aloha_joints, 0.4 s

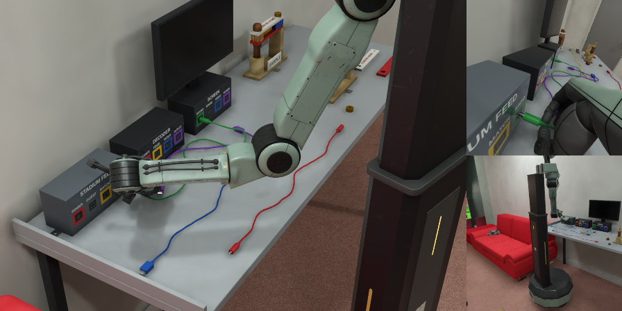R joints -53 18 72 -48 -100 131, 521 286 30, 40 0 -91, 25 -96 11, 0, tips 22 43 129, 25 65 132, 8 52 90, -13 49 79. Torso joints 720. Base. Camera -642 1056 1073, 60 -58 -56, -70 -72 0
[-0.925, 0.306, 1.262, -0.829, -1.746, 2.283, 0.00, 0.022, 0.043, 0.129, 0.025, 0.065, 0.132, 0.008, 0.052, 0.090, -0.013, 0.049, 0.079, 0.720, 0.000, 0.000, 0.000]

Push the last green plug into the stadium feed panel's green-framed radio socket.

[-0.921, 0.322, 1.245, -0.829, -1.743, 2.280, 0.00, 0.026, 0.065, 0.116, 0.030, 0.043, 0.116, 0.008, 0.052, 0.084, -0.013, 0.049, 0.075, 0.720, 0.000, 0.000, 0.000]
